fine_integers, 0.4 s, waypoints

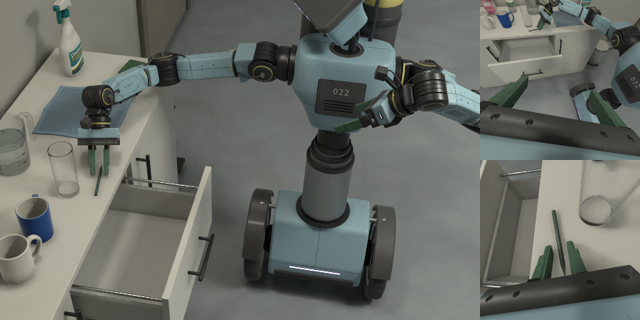R 431 -643 816, 62 14 -77, 21 -98 -1, 26. L 446 24 1115, -24 -75 -62, -92 38 -10, 110. Camera 1694 -43 2023, -75 -12 -65, -17 98 2
43128,-64339,81575,-28710,-2986,-10257,2587,44557,2358,111515,12646,-19840,7260,11000

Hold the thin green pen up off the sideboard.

43134,-64338,81570,-28708,-2982,-10252,0,44553,2347,111520,12644,-19842,7260,11000
